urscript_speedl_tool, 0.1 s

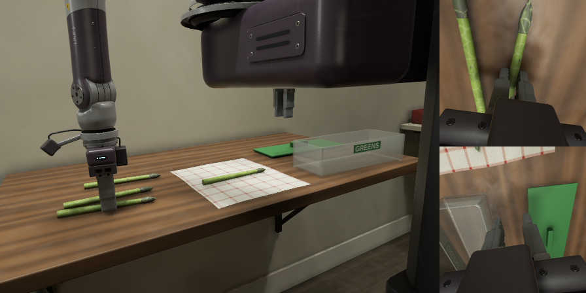R 185 100 875, -1 100 1, -48 -1 88, 30. L -239 235 567, 0 100 0, 34 0 -94, 14. Base. Camera 250, -1 22 98, 100 4 0

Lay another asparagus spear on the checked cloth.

speedl(in_tool([0.003, 0.001, 0.000, 0.00, 0.00, 0.00]), a=5) # right
rq_move(174) # right
speedl(in_tool([0.017, -0.013, -0.109, 0.00, 0.00, 0.00]), a=5) # left
rq_move(227) # left
set_base([0.000, 0.000, 0.00])
